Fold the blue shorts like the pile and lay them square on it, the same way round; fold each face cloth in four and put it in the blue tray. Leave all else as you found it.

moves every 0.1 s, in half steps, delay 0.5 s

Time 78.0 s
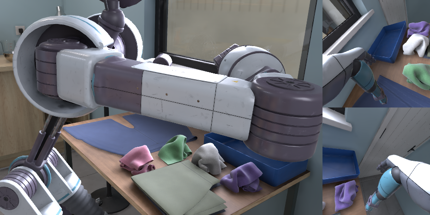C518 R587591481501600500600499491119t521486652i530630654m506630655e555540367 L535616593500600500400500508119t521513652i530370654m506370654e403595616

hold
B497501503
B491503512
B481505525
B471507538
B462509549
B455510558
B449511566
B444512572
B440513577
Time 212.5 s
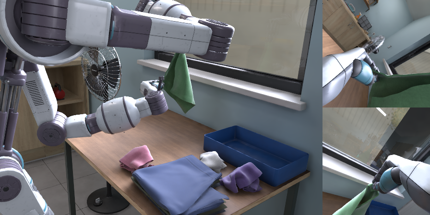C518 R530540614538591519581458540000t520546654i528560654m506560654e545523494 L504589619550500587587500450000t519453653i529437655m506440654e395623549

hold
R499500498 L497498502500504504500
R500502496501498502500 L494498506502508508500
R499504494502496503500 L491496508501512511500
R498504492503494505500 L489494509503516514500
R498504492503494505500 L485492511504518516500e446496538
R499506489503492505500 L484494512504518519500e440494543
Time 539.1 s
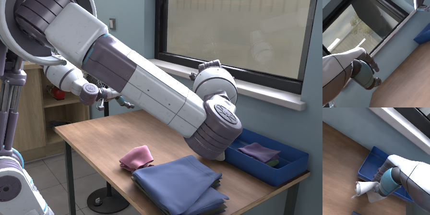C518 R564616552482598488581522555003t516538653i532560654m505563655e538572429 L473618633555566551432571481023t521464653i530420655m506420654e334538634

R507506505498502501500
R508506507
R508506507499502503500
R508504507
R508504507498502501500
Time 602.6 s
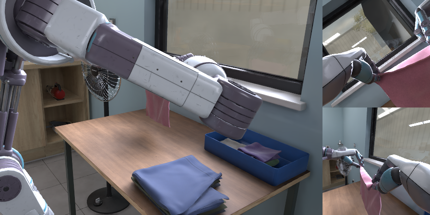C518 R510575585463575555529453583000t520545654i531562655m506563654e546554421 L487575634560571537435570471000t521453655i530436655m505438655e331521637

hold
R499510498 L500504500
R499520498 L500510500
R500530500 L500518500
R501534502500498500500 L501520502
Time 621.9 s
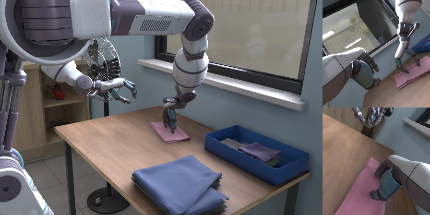C518 R519644619499600502467498594057t521519653i530597655m506596655e530508518 L467614641565571528432570480023t521464653i530421655m506420654e324526633

R498508501
R500506500m500501500
hold
hold
R500506500m500501500
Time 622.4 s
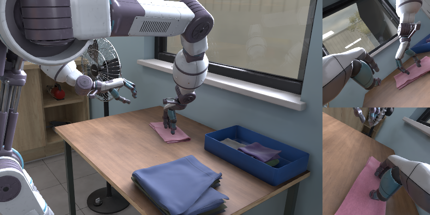C518 R519646619499600502467498594057t521519653i530597655m506596655e530510518 L467614641565571528432570480023t521464653i530421655m506420654e324526633

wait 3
Rt500502500i500498500m500499500
Rt500505500i500495500m500495500
Ri500495500
Rt500505500i500495500m500495500
Rt500504500i500494500m500495500
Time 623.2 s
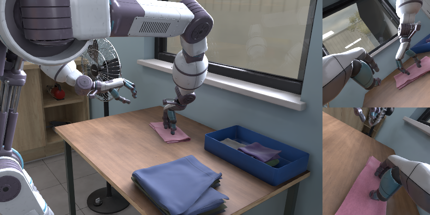C518 R519646619499600502467498594057t521519653i530597655m506596654e530510518 L467614641565571528432570480023t521464653i530421655m506420654e324526633

Rt500504500i500494500
Rt500505500i500494500m500495500
Ri500494500m500496500
Rt500505500i500494500m500496501
R500504500t500505500i500493500m500496501
Rt500506500i500493500m500495500
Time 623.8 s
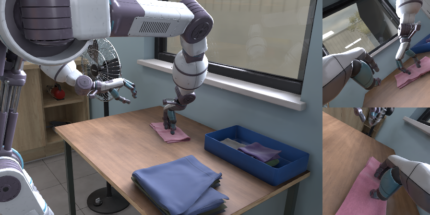C518 R519646619499600502467498594047t521523653i530589655m506589654e530510518 L467614641565571528432570480023t521464653i530421655m506420654e324526633

R500506500t501506500i500493500m500494500
Rt501506500i500493500m500494500
Rt500507500i500492499m500495500
Rt500507500i500492499m500494500
Rt500507500i500493500m500495500
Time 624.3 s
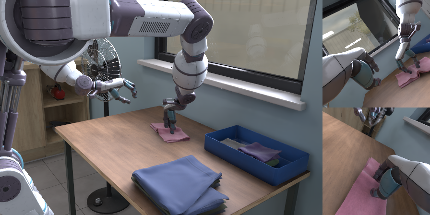C518 R519646619499600502467498594035t521527654i530581655m506583655e530510518 L467614641565571528432570480023t521464653i530421655m506420654e324526633

Rt500508500i500494500m500495500
Rt500508499i500493499m500495500
Rt500509499i500492499m500495500
Rt500504499m500494500
Ri500498499m500494499
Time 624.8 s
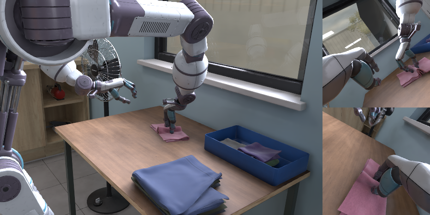C518 R519646619499600502467498594017t521534654i530570655m506574655e530510518 L467614641565571528432570480023t521464653i530421655m506420654e324526633

R500506500m500493499
Rt501511497i500494498m500497498
Rt502521494i499487495m501495497
Rt503531490i499481492m501492495
Rt503534488i499479491m501491495
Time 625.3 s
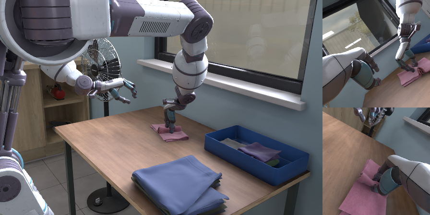C518 R519646619499600502467498594009t521537655i530565655m506567655e530510519 L467614641565571528432570480023t521464653i530421655m506420654e324526633

hold
hold
hold
Ri501479491m500491496
R502506499
Rt504533488
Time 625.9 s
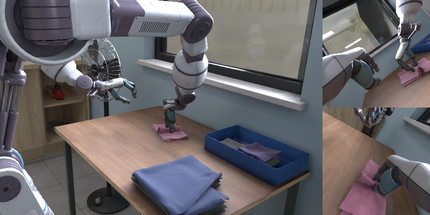C518 R519646619499600502467498594005t521539654i529564655m506565654e530510519 L467614641565571528432570480023t521464653i530421655m506420654e324526633

Rm501490495
hold
R499508498
hold
R499506498
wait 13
R500496500
R499488498503500501500
R499478498504498500500
R501468497504498500500
R502456499504500500500
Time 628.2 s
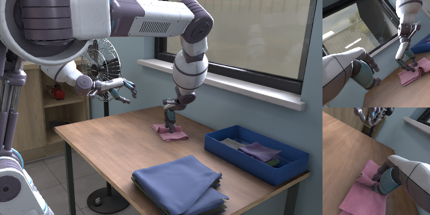C518 R519646619499600502467498594004t522539654i531563655m506565654e530510518 L467614641565571528432570480023t521464653i530421655m506420654e324526633

R499454498506500499500
R499456498507500501500
R502456499507500501500
R502454499507500501500
R501452497507500501500
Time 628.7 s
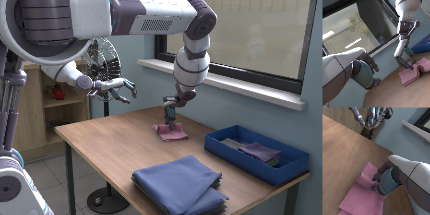C518 R519641619500600504466496594004t522540654i531563655m506565654e532507516 L467614641565571528432570480023t521464653i530421655m506420654e323526633

R499454498509502500500
R501454497509502500500t503533488
R500456496507500501500
R502454496507500501500
R502454499509500500500
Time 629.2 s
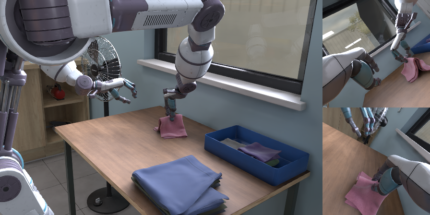C518 R519628619500599511466490594004t522540654i531563655m506565654e537499509 L467614641565571528432570480023t521464653i530421655m506420654e323526633

R502456496508500498500
R502458496506500499500
R501462497507500501500
R501470497
R501480497504500500500
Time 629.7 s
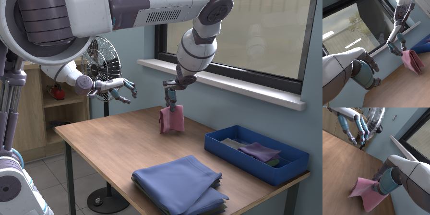C518 R519616618501598518467483593004t522540654i531564655m506565655e542494501 L467614641565571528432570480023t521464653i530421655m506420654e323526633

R502486499
hold
R500500500
hold
hold
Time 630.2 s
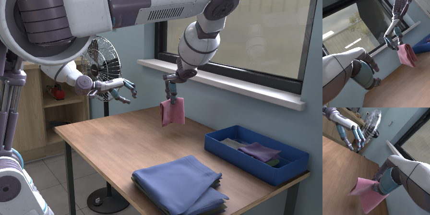C518 R520606618502597524467478592004t522540654i531564655m506565655e545490494 L467614641565571528432570480023t521464653i530421655m506420654e323526633

hold
hold
hold
hold
hold
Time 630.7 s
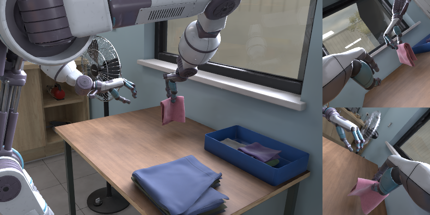C518 R520605618502597525467477592004t522540654i531564655m506565655e545489493 L467614641565571528432570480023t521464653i530421655m506420654e324526633

hold
hold
hold
hold
hold
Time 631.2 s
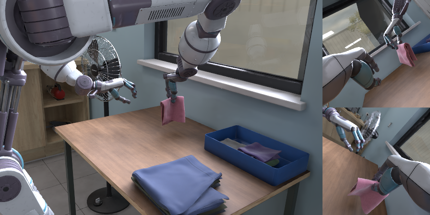C518 R520605618502597525467477592004t522540654i531564655m506565655e545489493 L467614641565571528432570480023t521464653i530421655m506420654e323526633

hold
hold
hold
R502498492498504501500
R505498481498510501500
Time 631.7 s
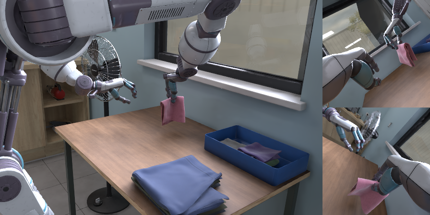C518 R520605618502597525467477592004t522540654i531564655m506565655e545489493 L467614641565571528432570480023t521464653i530421655m506420654e323526633

R508496470496516500500
R511496462494520501500
R512494456494522501500
R512498452492524502500
R515498450492524502500
R516496452492524502500e497460486
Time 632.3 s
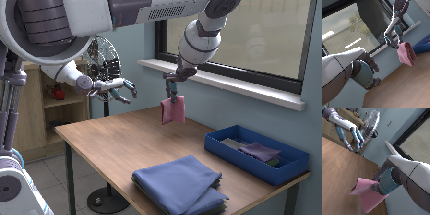C518 R520605616502597524470478593004t522540654i531564655m506565655e546488492 L467614641565571528432570480023t521464653i530421655m506420654e324526633

R516498452491526500500e494462490
R517496453491526500500i497479491e495466487
R519498452491526500500e502476478
R521500451492526502500e508490473
R519502452492524502500t505534488m500489495e510496469
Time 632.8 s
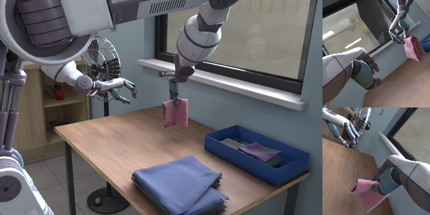C518 R524604604505598517490483598004t521540654i531564655m506565655e547481485 L467614641565571528432570480023t521464653i530421655m506420654e323526633

R523496455491524500500i497480491e512498464
R524500454492526502500e513506463
R523504452491526505500e516516456
R524500454493524504500e518520451
R526502453494524506500t506535487e518524446
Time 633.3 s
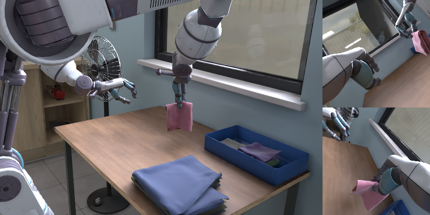C518 R528604591506599509514490599004t519540654i531562655m506565655e548475479 L466615641565571528432570480023t521464653i530421655m506420654e324526633

R526508453492526507500e519534445
R529502454494526506500e516534443
R528506452494524506500e516536443
R531506453494524506500e513538442
R529510454492526507500e512544445
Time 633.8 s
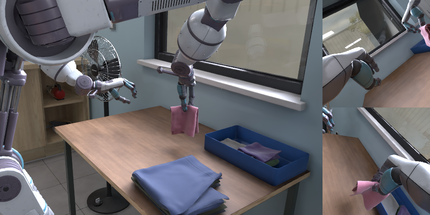C518 R535603578504600502536497593003t519539654i533561655m505564655e552478467 L467614641565571528432570480023t521464653i530421655m506420654e323525633

R531504457494526506500e509540447
R529512454492526507500e508544449
R530510455494524506500e505540451
R535510460494522506500e502524462
R538512465494520506500
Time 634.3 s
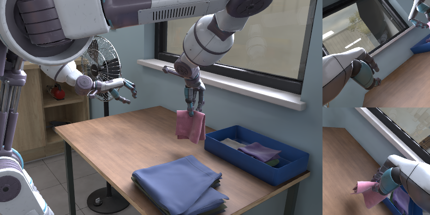C518 R542605565498600496556504583003t518539654i533561655m505564655e557488452 L467615641565571528432570480023t521464653i530421655m506420654e324526633

R540514473494518506500
R540514482496514505500
R534512487497510502500
R526510492497506502500
R514504497
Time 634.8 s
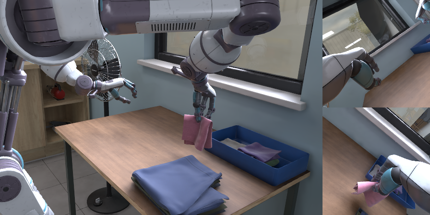C518 R550607554491599493573512568003t517539654i532560654m505564655e558498438 L467614641565571528432570480023t521464653i530421655m506420654e323525633

R506502499498502501500
hold
hold
hold
hold
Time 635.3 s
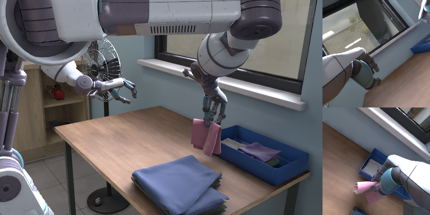C518 R559610549486599490579517558003t516539654i532560654m505565655e558499436 L467614641565571528432570480023t521464653i530421655m506420654e323526633

hold
R504502502
R508504507498502501500
R515506510498504504500e501496518
R520508514498504504500e500498521
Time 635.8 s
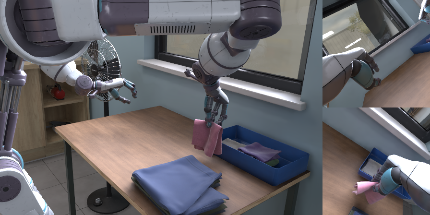C518 R560611549486598490580518558003t516539654i532560654m505565655e558500436 L467614641565571528432570480023t521464653i530421655m506420654e323526633

R523510517498504504500e499502523
R526512517498504504500
R525512516498504504500
R523514517496504505500m501489495
R525512516496504505500
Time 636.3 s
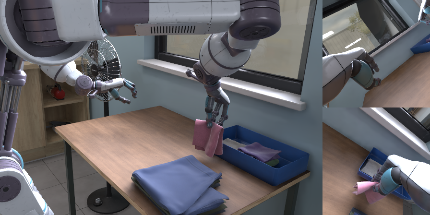C518 R561612550484598489580519556003t516539654i532560654m505565655e558500438 L467614641565571528432570480023t521464653i530421655m506420654e323526633

R526514517498504504500
R524512518498504504500m502489495
R524512518e500506528
R525514516498502504500e500506528
R523516517498502504500
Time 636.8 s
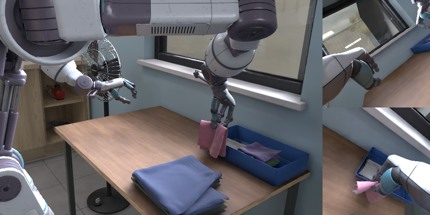C518 R567615554480597487581524553003t516539654i532560654m505564655e558501444 L467614641565571528432570480023t521464653i530421655m506420654e324526633

R523514517498502504500
R523514517498502504500
R525516516498502504500
R525516516498504504500
R523516517
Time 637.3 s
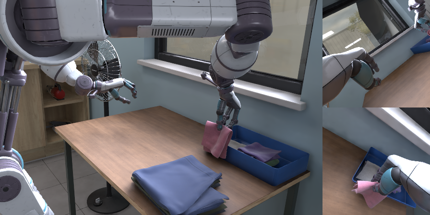C518 R574618558476596485582528550003t516539654i532560654m506565655e558504451 L467615641565571528432570480023t521464653i530421655m506420654e323526633

R524514518498502501500
R524514518498500501500e493512529
R523514517499500503500e493512529
R521512516
R519512512
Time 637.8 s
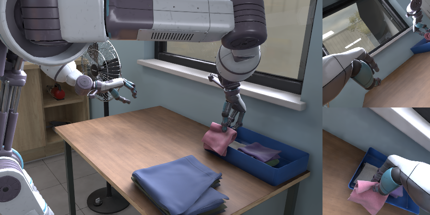C518 R580622563472595484582533548003t516539654i532560654m506565655e558509457 L467614641565571528432570480023t521464653i530421655m506420654e323526633

R515510510
R511508507498500501500
R506504503
hold
hold
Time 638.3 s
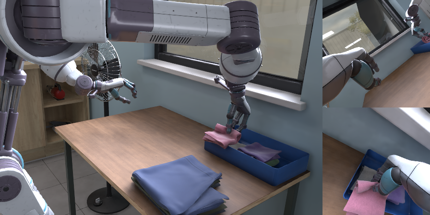C518 R586626567470594483581535547003t516539654i532560654m506565655e556512464 L467614641565571528432570480023t521464653i530421655m506420654e324526633

hold
R500500500
hold
R501500502
R502502503
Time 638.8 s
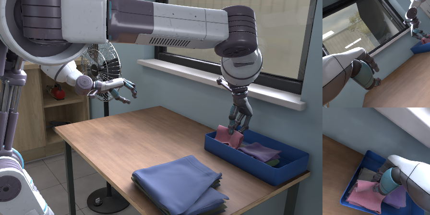C518 R589627569469593482581536547003t516539654i532559654m506564655e555515466 L467614641565571528432570480023t521464653i530421655m506420654e324526633

R506502506
R507504508498500501500
R508504509
R505506509499500503500
R505506509
R507506508
R507504508498500501500
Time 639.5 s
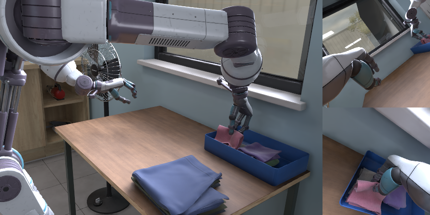C518 R589628570469594482581535547003t516539654i532560654m506564655e555515467 L467614641565571528432570480023t521464653i530421655m506420654e324526633

R507504508
R508506509
R507508508
R506508506499502503500
R506506506
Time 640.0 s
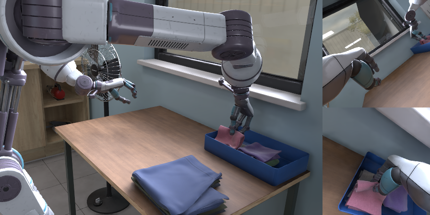C518 R591629572468593482580537547003t516539654i532559654m506564655e554518470 L467614641565571528432570480023t521464653i530421655m506420654e324526633

R508508507498500501500
R508508507
R507508508498500501500
R506508506499500503500
R507508505499500503500
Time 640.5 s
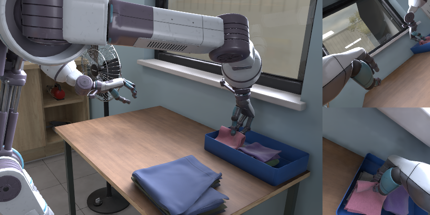C518 R592631574467592481580538546003t516539654i532559654m506564655e553520474 L467614641565571528432570480023t521464653i530421655m506420654e324526633

R506510503499500503500
R506508506499500503500
R506510506
R506510506497500502500
R504512502
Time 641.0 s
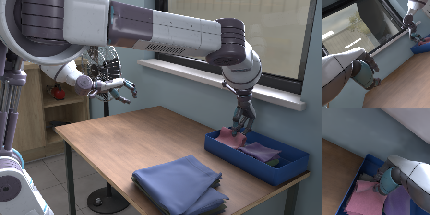C518 R594633576466592480580540546003t516539654i532559654m506564655e552523477 L467614641565571528432570480023t521464653i530421655m506420654e323526633

R504510502
R505510502499500503500
R505508504
hold
hold
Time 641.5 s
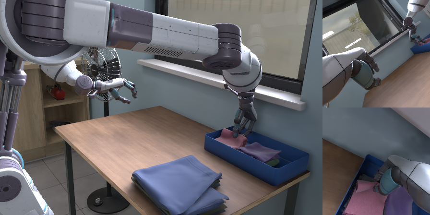C518 R596635577464591479579542545003t516539654i532559654m506564655e550527481 L467614641565571528432570480023t521464653i530421655m506420654e324526633

hold
hold
Rt508535488i496484492
Rt507525492i497494497m501496497
Rt506508497i498508500m500508499
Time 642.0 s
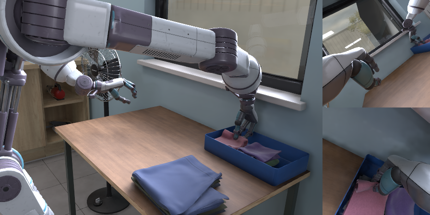C518 R597637577462590478578544545003t516539654i532559654m506564655e548530484 L467614641565571528432570480023t521464653i530421655m506420654e324526633

Rt506498499i499512499m500512499
Rt506495500i499518500m500513500
Rt505494500i498516500m500510500
Ri499510500m500504500
Rt500499500i500501500
Rt499501500i501497500m500499500
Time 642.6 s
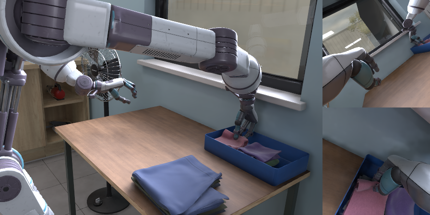C518 R597637577462590478578544545006t516540653i531564655m506568654e548530484 L467614641565571528432570480023t521464653i530421655m506420654e324526633

hold
hold
hold
hold
hold
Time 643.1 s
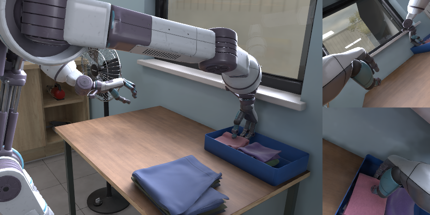C518 R597637577462590478578544545027t523535653i530583654m506581654e548530484 L467614641565571528432570480023t521464653i530421655m506420654e324526633

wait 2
R503500501502500496500e503488498
R504498502505500493500
R505490502506500487500
R505486502507500484500m500500501
R503480501511500482500
R498474501512500481500
R495460496511498480500
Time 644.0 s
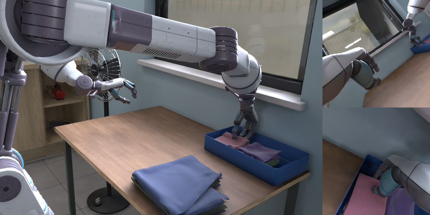C518 R597638578464591479579542545024t522536653i530580654m506580654e548529484 L467614641565571528432570480023t521464653i530421655m506420654e324526633

R491450496511496482500e518444462
R487444494510496485500e515444462
R482446492509494488500e512450461
R476446491507492489500
R472448486505494493500
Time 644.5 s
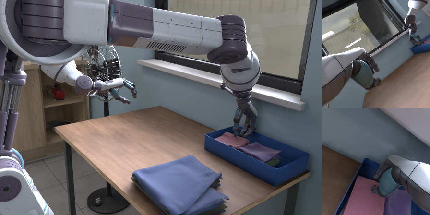C518 R598632578478597487584525548024t522536653i530580654m506580655e552521476 L467614641565571528432570480023t521464653i530421655m506420654e324526633

R466450485505494493500
R464452486505494493500
R462454485505492493500e504466463
R463460487504492495500e502470467
R477474492502496496500e502482478
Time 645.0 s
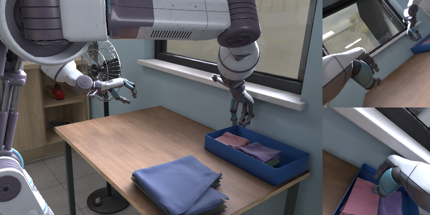C518 R594618576492600495583509554024t522536653i530580654m506580655e556507466 L467614641565571528432570480023t521464653i530421655m506420654e323526633

R491492496e501494493
hold
hold
R501500502
hold
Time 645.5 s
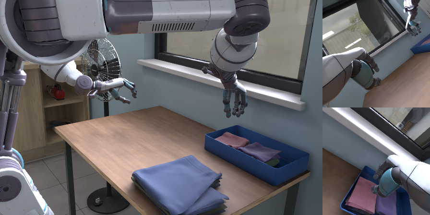C518 R585606573499600500580501559024t522536653i530580654m506580655e557499455 L467614641565571528432570480023t521464653i530421655m506420654e324526633

R487492498502498499500t500496500i500504500m500504499
R469478494503494498500t500492500i500508500m500508499
R454468492506490494500t500490500i500510500m500511500
R448466493506490494500t500489500i500511500m500511500e500482472
R445470492504492495500t500489500i500511500m500511500e500482479
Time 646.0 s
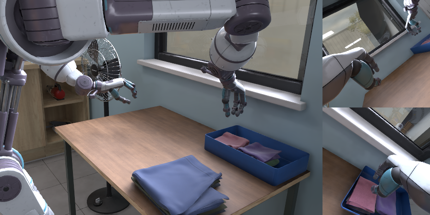C518 R585606573499600499581501559024t522536653i530580654m506580655e557498454 L467614641565571528432570480023t521464653i530421655m506420654e324526633

R445470497504492495500t500489500i500511500m500510500e499484482
R444474499504492495500t500489500i500510500m500510500e500490484
R444476499504492495500t500489500i499510500m500510500e501492486
R443478498504490495500t500489500i499510500m500511500e500494488
R443476498504490495500t500489500i500511500m500511500e500494488
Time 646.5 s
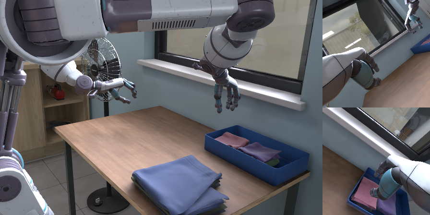C518 R575600571503600504577495564049t522524653i530593654m506593654e558496449 L467614641565571528432570480023t521464653i530421655m506420654e324526633

R444472499504490495500t500489500i500511500m500511500e500492491
R442478499503490498500t500489500i500510500m500511500e499494494
R442480499503490498500t500491500i500508500m500511500e499492494
R443480498503488498500t500490499i500507500m500510500e498492497
R442484499503488498500t500492499m500507500e501496497
